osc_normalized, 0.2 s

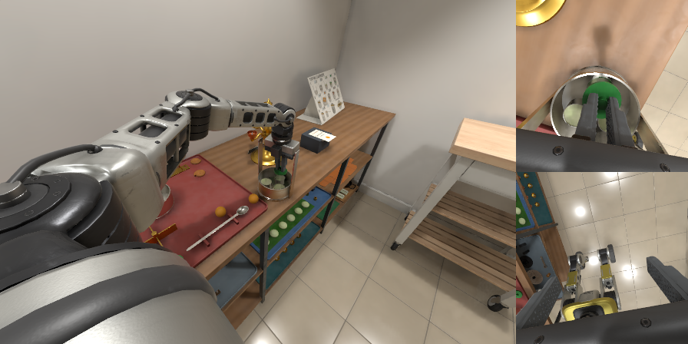R 369 -163 1253, 0 0 -100, 0 -100 0, 110. L 563 401 891, 9 1 -100, 16 -99 0, 12. Base. Head 45 38. Camera 101 61 1312, 56 56 -62, 71 -71 0

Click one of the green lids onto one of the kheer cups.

[0.000, 0.000, 0.000, 0.000, 0.000, 0.000, -1.00, 0.008, 0.016, -0.100, 0.000, 0.000, 0.000, 0.87, 0.000, 0.000, 0.000, 0.000, 0.000]
